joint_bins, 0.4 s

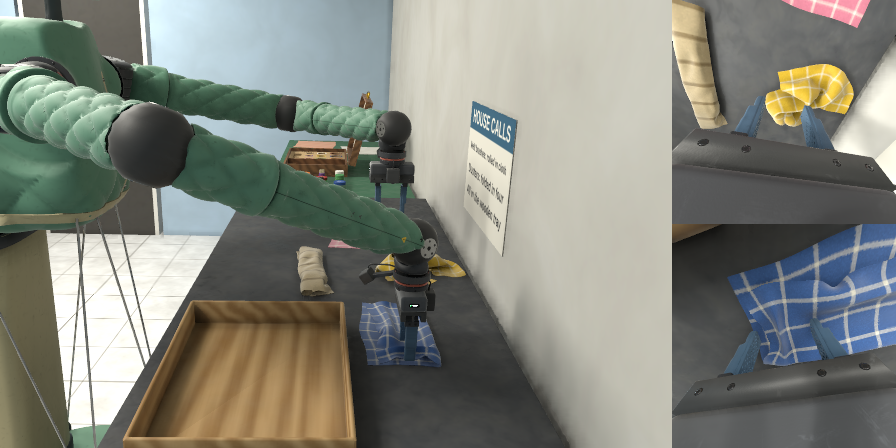R joints 90 49 -114 83 93 -66 33, 864 -410 871, 0 0 -100, -1 100 0, 70. L joints 78 28 -81 88 79 -93 -31, 862 55 1014, 0 0 -100, 100 1 0, 51. Torso joints 758. Base. Camera 720 -1458 1431, 0 96 -29, 100 0 2

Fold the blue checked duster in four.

125 128 129 127 128 132 127 162 128 128 128 128 128 128 128 118 128 128 128 128
